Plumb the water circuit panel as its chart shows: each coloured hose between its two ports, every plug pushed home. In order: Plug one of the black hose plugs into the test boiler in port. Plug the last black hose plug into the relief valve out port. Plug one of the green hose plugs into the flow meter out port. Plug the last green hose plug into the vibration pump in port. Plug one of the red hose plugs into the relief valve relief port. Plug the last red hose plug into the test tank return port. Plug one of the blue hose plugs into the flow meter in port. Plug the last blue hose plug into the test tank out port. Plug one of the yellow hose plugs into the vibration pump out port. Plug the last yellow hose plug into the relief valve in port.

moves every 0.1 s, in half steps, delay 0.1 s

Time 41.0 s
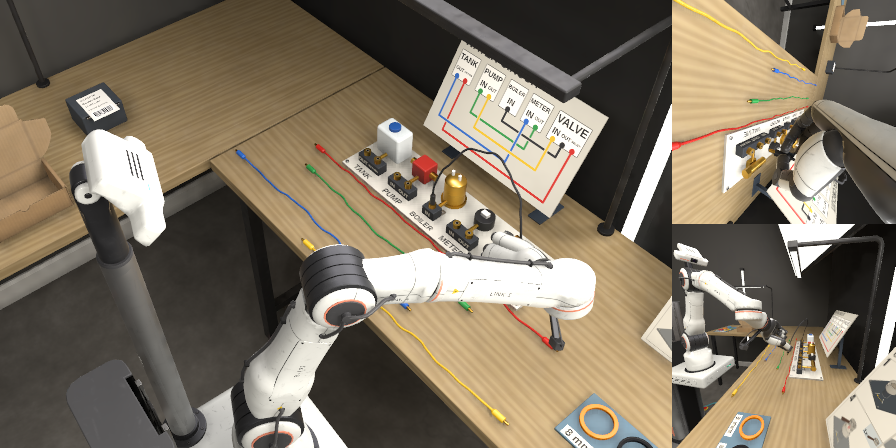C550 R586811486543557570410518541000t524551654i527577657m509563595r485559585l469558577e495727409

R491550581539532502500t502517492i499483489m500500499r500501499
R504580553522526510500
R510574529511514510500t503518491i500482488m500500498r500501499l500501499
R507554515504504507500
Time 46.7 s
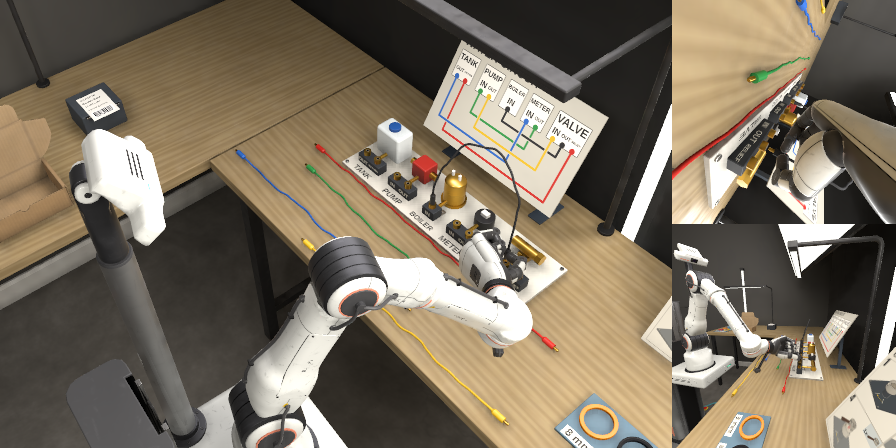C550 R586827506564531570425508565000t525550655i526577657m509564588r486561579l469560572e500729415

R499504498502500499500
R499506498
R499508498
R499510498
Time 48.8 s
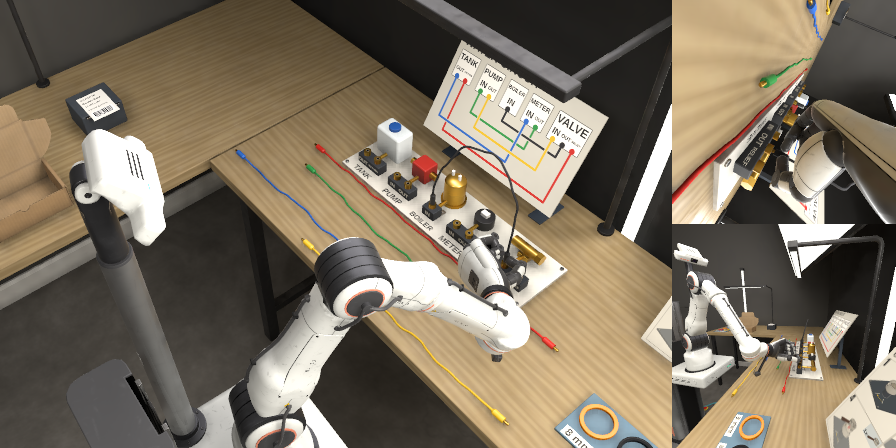C550 R586829506564529571425506565003t524547655i526580657m509564590r486561579l468560572e502731415

R504474500508500509500t500508500l502496512
R503476501
R500486500t500500499i500498499
R500494500t501504497i501494496m500500499r500500498l500500499
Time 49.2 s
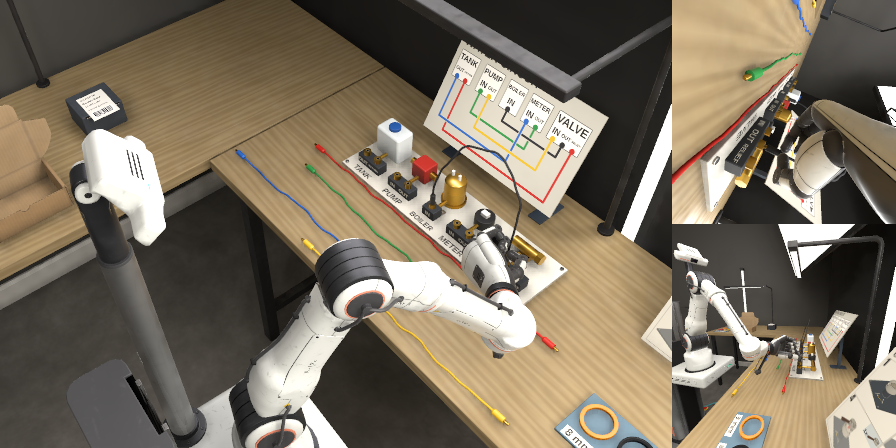C550 R587825506563529572424499566000t524554655i526577658m509561605r486557593l470555584e502730415

Rt501508496i502491495m500500495r500500496l501500496
R499500498t501511495i502489494r500500496l501501496
Rt501509496i502491495m500500495r500500496l501501496
Rt501510495i502490494m500500496r500500496l501501496
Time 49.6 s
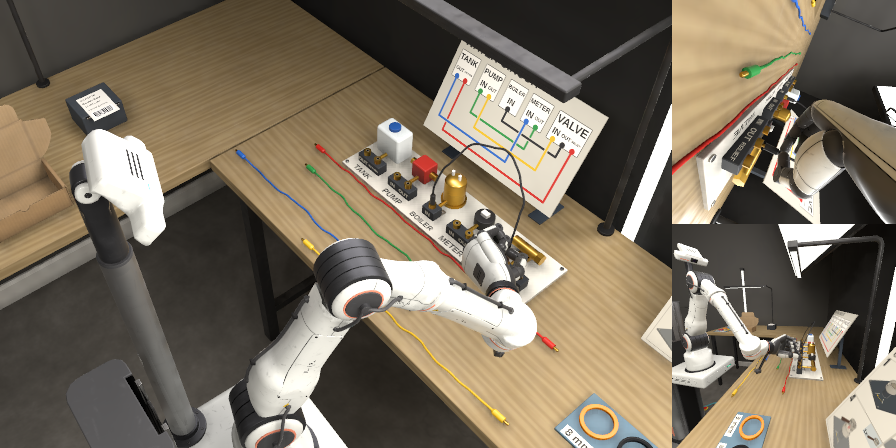C550 R587824506563529572424500566000t524555654i527574656m509562601r486557590l470556581e501730415

Rm500500496r500501496
Rm500500496r500501496l500501497
Rm500500496r500501496l500501497
Rm500500496r500501496l500501497
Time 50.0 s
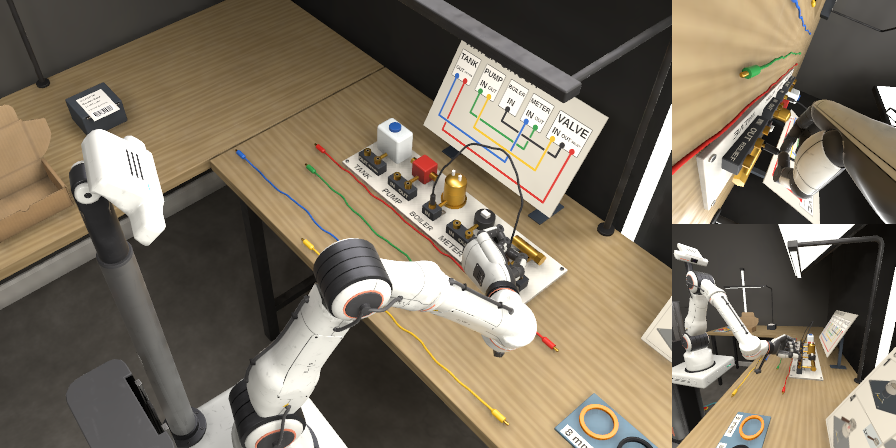C550 R587824506563529572424500566000t524555654i527574656m510562595r486558585l470557577e501730415

Rm500501496r500501497l500501497
Rr500501497l500501498
R497502499m499502498r499502498l500501499
R497506499
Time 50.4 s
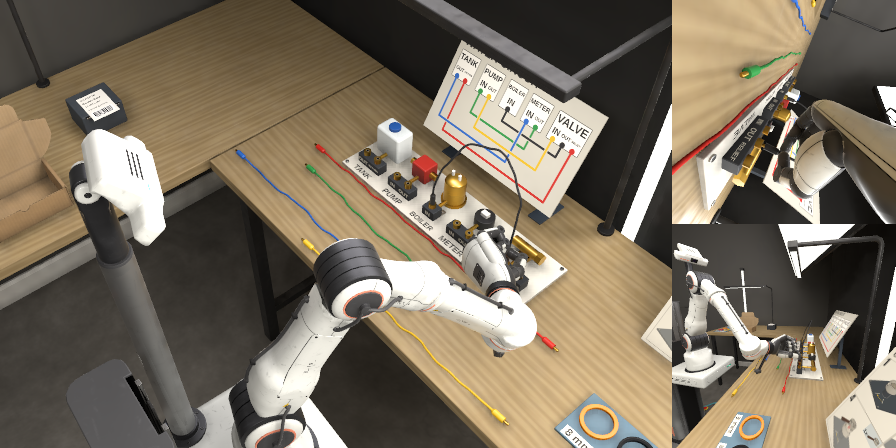C550 R587824506563529572424500566000t524555654i527574656m510563590r486559581l469558573e501730415

R496512498m500501499r499502499
R496518498
R496522498
R496526498
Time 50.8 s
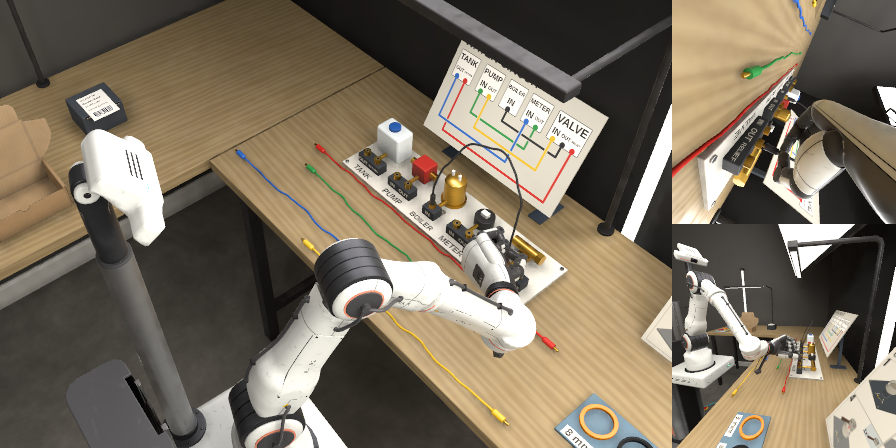C550 R587825506563528572425500566000t524555654i527574656m509564589r485561580l469559572e502731415

R498522497
R496522498
hold
R497522499
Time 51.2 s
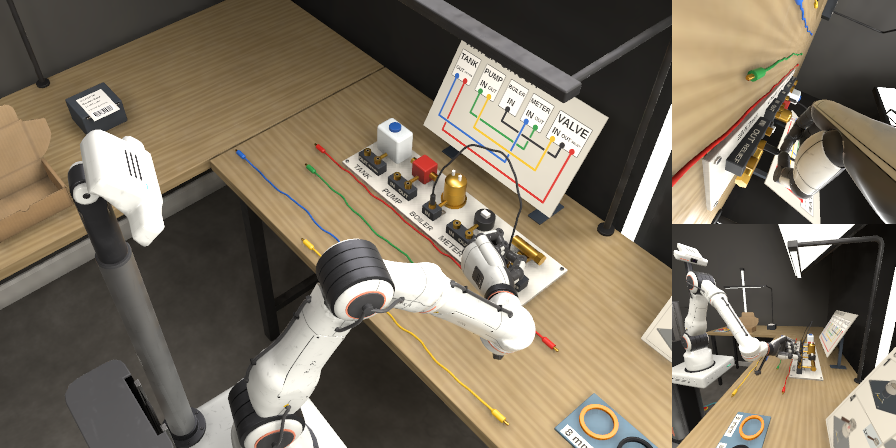C550 R587826506563528572425500566000t524555654i527574656m509564589r485561580l469559572e503731415

hold
hold
R499510498500500500500i502490495
R499502498t501504497i501496497m500498504r500499502l501499502
R499500498t500496500i499507500m500495508r500497509l501498507
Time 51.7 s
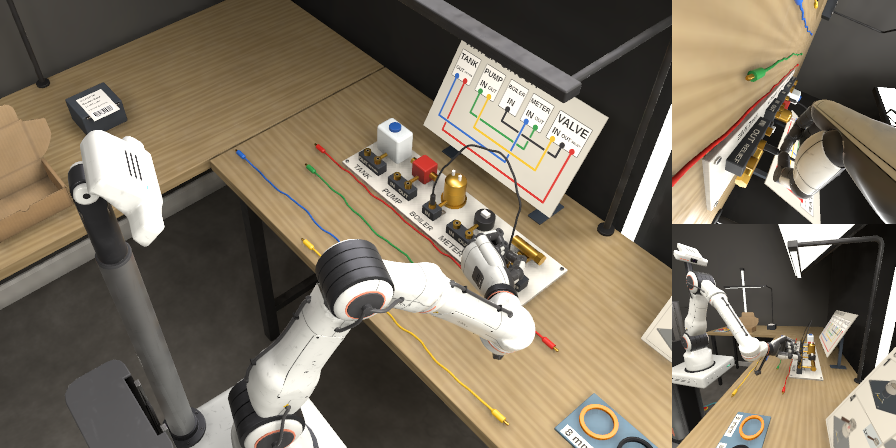C550 R587826506563528572425500566000t524555654i527574656m509564589r485561580l469559572e502731415

Rt500490501i498513501m499500510r500499509l501498508
Rt500489501i498514501m499500507r500499506l500499505
Rt500493501m500500504r500500503l500500502
Rt500498500i500502500m500500503r500500503l500500502
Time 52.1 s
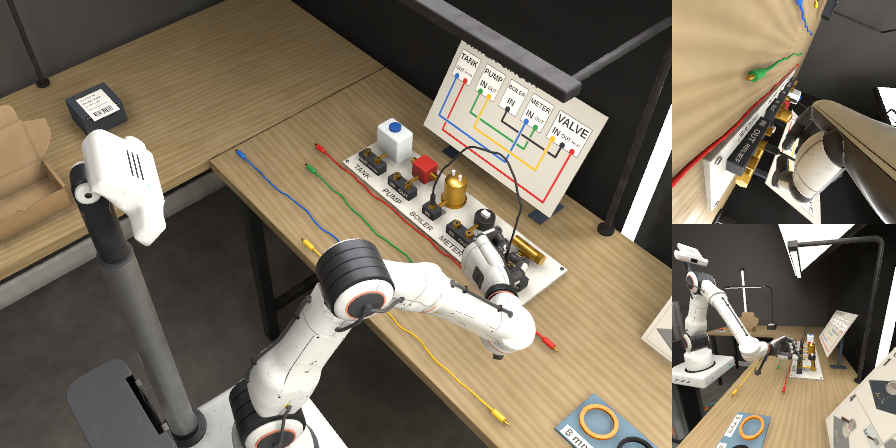C550 R587826506563528572425500566006t525547654i525586657m509562599r485559589l469557580e502731415

Rm500500503r500500503l501500502
Rm500500503l501500502
Rm500500503r500499502l501499502
R495496496
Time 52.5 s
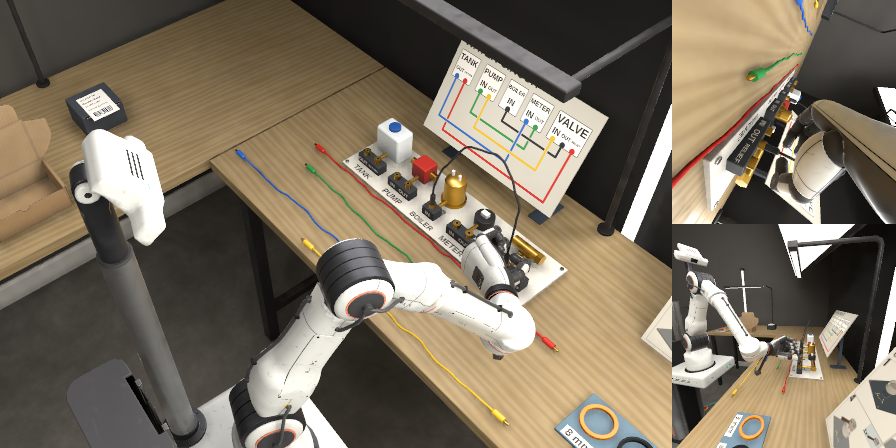C550 R587826506563528572425500566009t524545654i525589657m509561604r486558593l470556583e502731415

R488494488500502500500m500501502r500499501
R478488476501504502500
R464468461502506499500l500500501
R453446449501502497500
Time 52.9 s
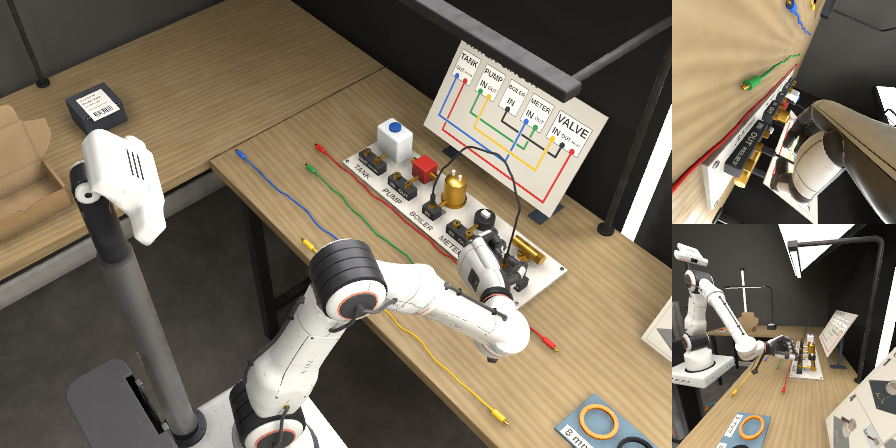C550 R583823501565528571426499568009t524545654i525589657m509562606r486557594l470556584e496727412

R457422456492478498500
R466410467480452503500
R470428481466442506500
R463454492454440505500
